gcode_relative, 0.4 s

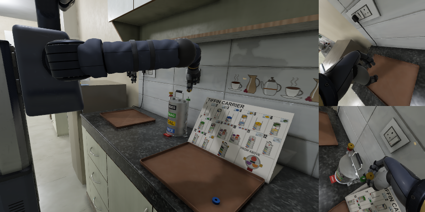R 705 -109 309, -1 0 -100, 80 60 -1, 19, tips 15 30 124, 24 65 125, 6 64 125, -10 43 56, -22 42 51. L 591 356 317, 0 0 -100, -65 -76 0, 31, tips 14 -23 124, 24 -70 125, 6 -70 125, -10 -40 66, -22 -39 60. Base. Camera -25 -743 426, 61 76 -23, 78 -62 4

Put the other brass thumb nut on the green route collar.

T1 G91 G1 X-0.9 Y0.6 Z-4.8 A0.0 B0.0 C0.0 S3.8
T2 G91 G1 X0.0 Y0.0 Z0.0 A0.0 B0.0 C0.0 S30.9
